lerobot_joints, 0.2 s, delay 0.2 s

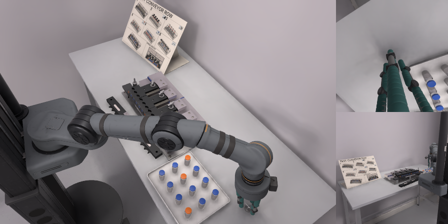R joints 34 7 66 37 -22 78 0, 618 -460 862, 15 -12 -98, -89 -45 -8, 34. Torso joints 709. Base. Camera 209 -660 1746, 27 60 -75, 92 -40 1
{"j1.pos": 34.3, "j2.pos": 6.9, "j3.pos": 66.3, "j4.pos": 36.7, "j5.pos": -21.7, "j6.pos": 78.2, "j7.pos": 0.3, "grip.pos": 27, "t1.pos": 708.9, "forward.pos": 0.0, "left.pos": 0.0, "turn_left.pos": 0.0}

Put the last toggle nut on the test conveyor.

{"j1.pos": 34.7, "j2.pos": 6.1, "j3.pos": 70.1, "j4.pos": 33.3, "j5.pos": -21.7, "j6.pos": 77.7, "j7.pos": 1.6, "grip.pos": 27, "t1.pos": 708.9, "forward.pos": 0.0, "left.pos": 0.0, "turn_left.pos": 0.0}
